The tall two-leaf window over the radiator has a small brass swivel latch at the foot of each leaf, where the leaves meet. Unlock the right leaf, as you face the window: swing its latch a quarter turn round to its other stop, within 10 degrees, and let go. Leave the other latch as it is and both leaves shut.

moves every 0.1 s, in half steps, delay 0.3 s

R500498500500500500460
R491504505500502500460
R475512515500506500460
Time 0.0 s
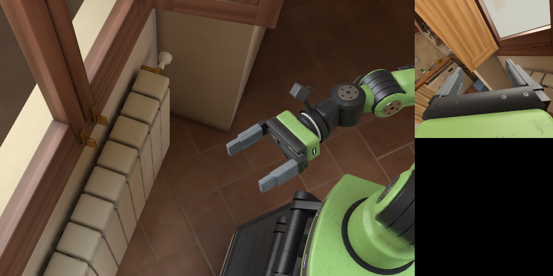C565 R530715335417507445450536579094e641700380

R454522525500512502500
R436534537500518502460
R422544545500524502467e446564518
R415550550504528502500e439570513
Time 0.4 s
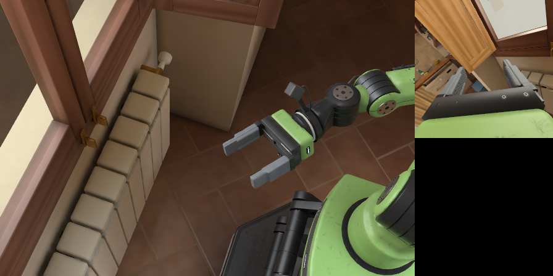C565 R526717337415507447453536580076e639701382

R413554552506530499500e435562511
R413556552508530499500e427540514
R415562554512532499500e421530513
R417562553514532496500e415520511
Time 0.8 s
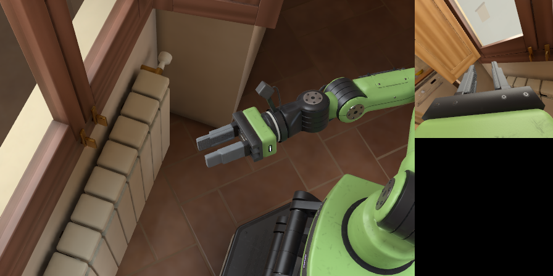C565 R509727348407506463467534588036e627714386

R422564555515534494500e408514508
R424566555517536494500e402514503
R428564554519538494500e397514497
R435564551521538492500e396514489
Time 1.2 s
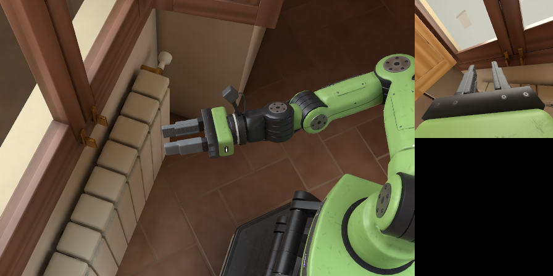C565 R490741359402510485488527596036e610721388

R447556546521534492500e404510484
R458544539519530494500e413508479
R469534530517524494500e427504480
R478524523513518494500e442500482
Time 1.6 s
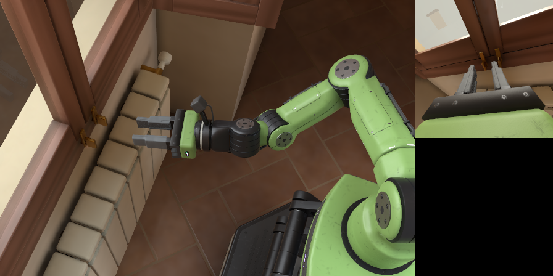C565 R475755371402516513515513598036e589723388

R487512513508512497500e462498488
hold
hold
hold
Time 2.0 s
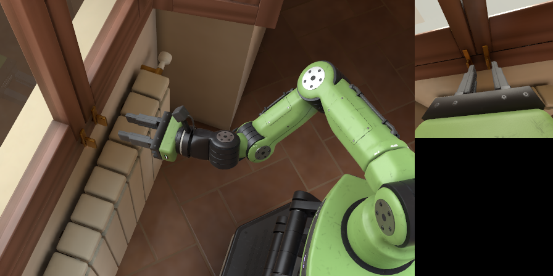C565 R469762377406517529530501596036e573724384

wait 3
R502494500
hold
R502496500
hold
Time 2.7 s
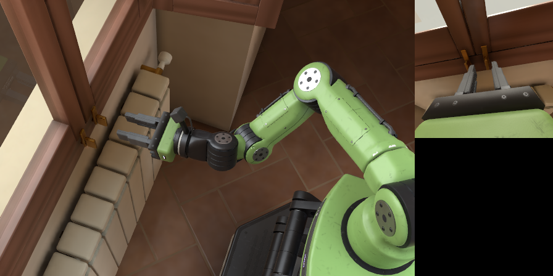C565 R468763377406517530531500595036e571724384

hold
R492506503502500504500
R483516508503500506500e480516486
R475524513503500510500e463516478
R470528515503500512500e457522471
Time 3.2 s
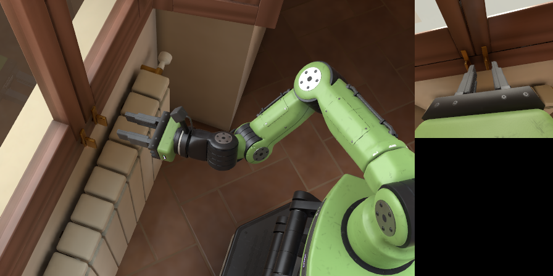C565 R468762377406517530531500595036e571724384

R465526514504500514500e458528464
R467522514504500514500e460532462
R473514511503500510500e466524468
R477508509503502508500e475518473
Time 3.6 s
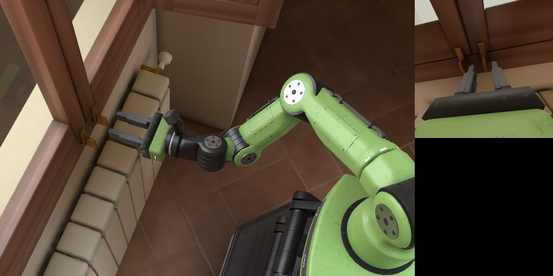C565 R462768380405509531531500595036e565727380

R483500506503502506500e480512480
R490500503502500504500e487506487
R496496502
hold
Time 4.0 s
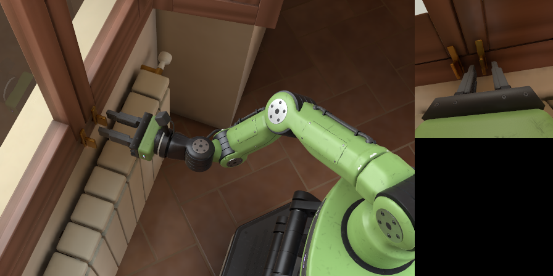C565 R456771383405501531531500595036e557733373

hold
hold
R502498500500500500464
hold
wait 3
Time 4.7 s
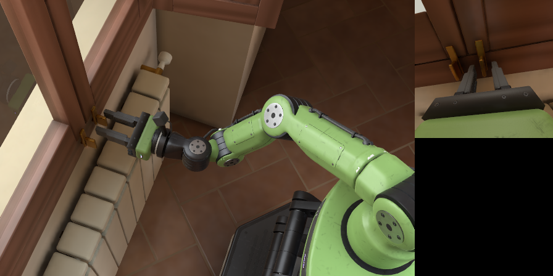C565 R455771383405500531531500595036e556733371

hold
hold
R502496500
R502496500492500503500
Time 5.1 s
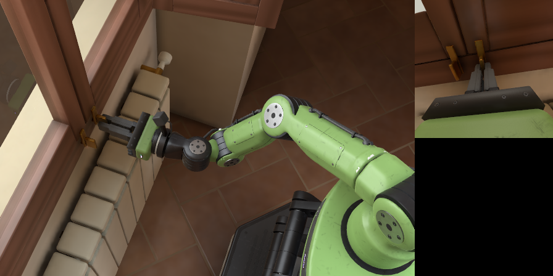C565 R455771383405500531531500595008e556733371

R502496500481500506500e496496498
R502496500465500512500
R502496500448500518500e500496500
R502496500432500522500e496498500
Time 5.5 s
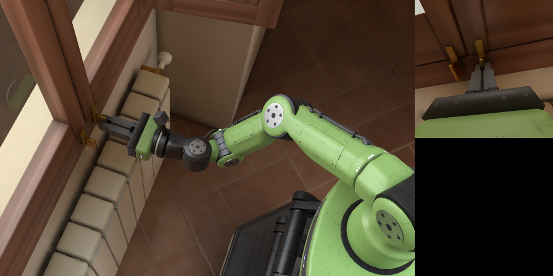C565 R455771383405500531531504595008e556734371

R502496500420500525500e500498502
R502496500413500528500e506506499
R502496502409500530500
R502498502411500528500
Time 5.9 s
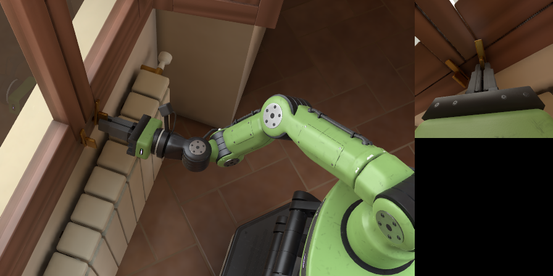C565 R455771383405500531527547584008e555733371

R502498502415500528500
R502498502426500524500e516518500
R502498502444500518500
R502498502465500512500e504504500
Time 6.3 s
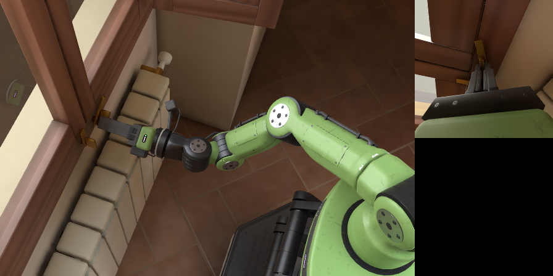C565 R455771383405500531511593536008e558736371

R502498502485500506500
hold
hold
R502498500500500500500
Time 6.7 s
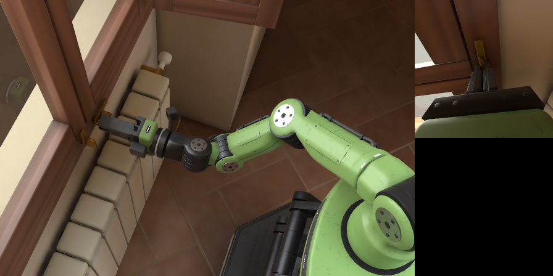C565 R455771383405500531500600500008e561739371

hold
hold
hold
R502498500500500500539
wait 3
R502496500
hold
hold
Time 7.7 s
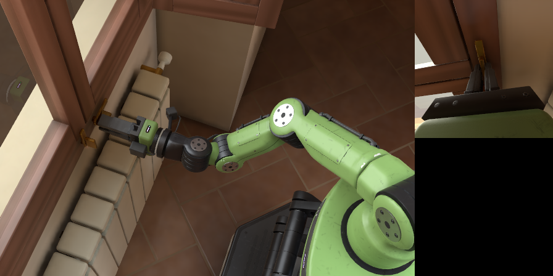C565 R455771383405500531500600500019e561739371

R508498497
R520498496498500500500
R533496490498496498500
R543490485498494498500
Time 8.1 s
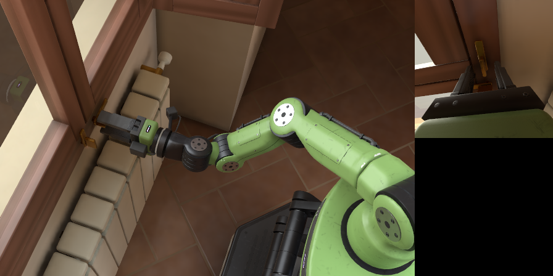C565 R455771383405500531500600500047e561739371

R550482482494490501500
R556476478492486505500
R560468477491486507500
R560462477487488509500
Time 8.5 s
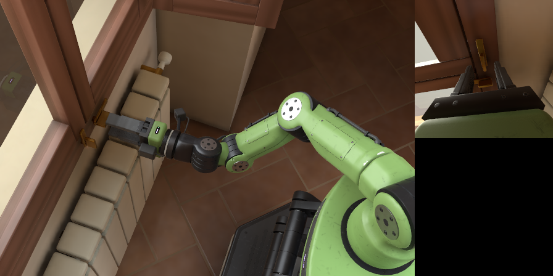C565 R461771381404501529501600499047e566737375

R552462480487490511500
R542462483489490511500
R531468487493492509500
R521478492497496506500
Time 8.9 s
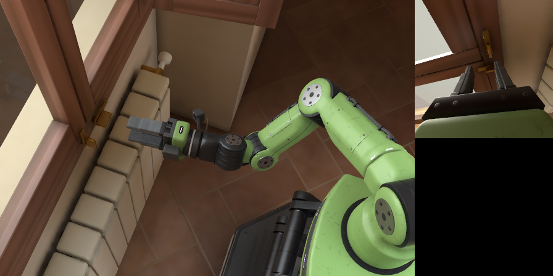C565 R473765376402499520498600491047e577734381

R512488497498498504500
hold
hold
hold
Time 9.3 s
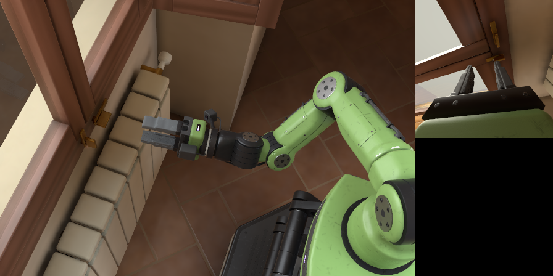C565 R480759374401494516492599485047e583732384

hold
hold
hold
hold
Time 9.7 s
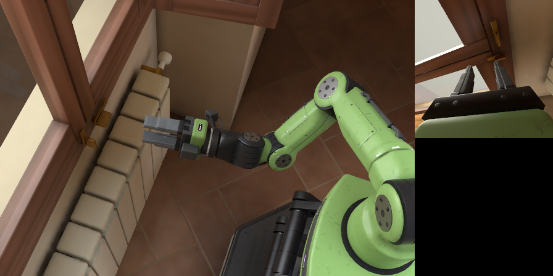C565 R481758373401494515491598484047e584732384

hold
hold
hold
hold
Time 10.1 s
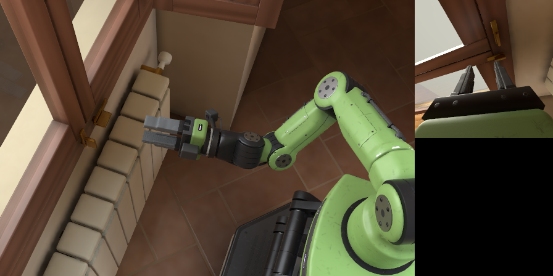C565 R481758373401494515491598484047e584732384

done
